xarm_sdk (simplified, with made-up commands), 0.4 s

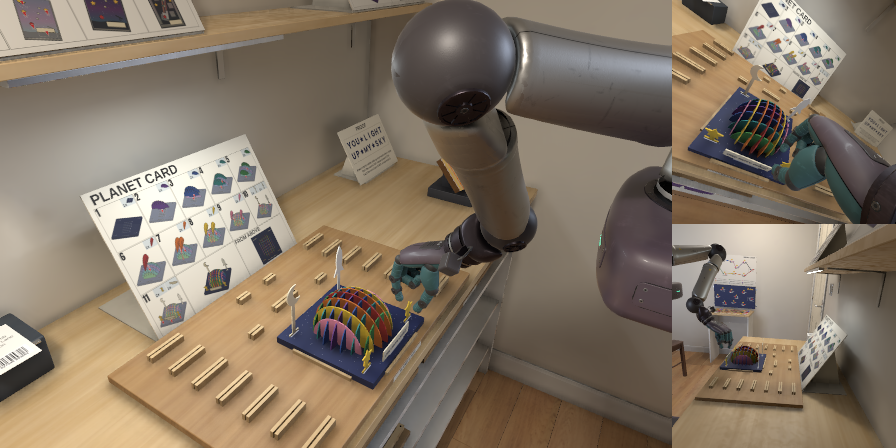R 413 12 113, 11 1 -99, 99 -13 11, 11, tips 15 28 124, 15 66 125, 7 43 72, -10 40 65, -21 39 59. Base. Camera 151 656 632, 48 -74 -48, -84 -55 1
arm.set_servo_cartesian([412.9, 11.6, 113.0, 173.6, -1.1, 82.6])
arm.set_gripper_position(97)
arm.move_thumb(14.8, 28.3, 124.5)
arm.move_index(14.9, 65.7, 125.2)
arm.move_middle(6.6, 42.8, 72.4)
arm.move_ring(-10.1, 40.2, 64.9)
arm.move_little(-21.3, 38.8, 58.6)
base.move(0.0, 0.0, 0.0)

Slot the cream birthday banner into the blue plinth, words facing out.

arm.set_servo_cartesian([382.1, -20.2, 197.2, 173.7, -1.2, 82.5])
arm.set_gripper_position(93)
arm.move_thumb(14.8, 28.4, 124.5)
arm.move_index(14.3, 65.2, 124.9)
arm.move_middle(6.6, 43.4, 73.8)
arm.move_ring(-10.1, 40.2, 65.9)
arm.move_little(-20.8, 39.3, 59.8)
base.move(0.0, -0.1, 0.0)
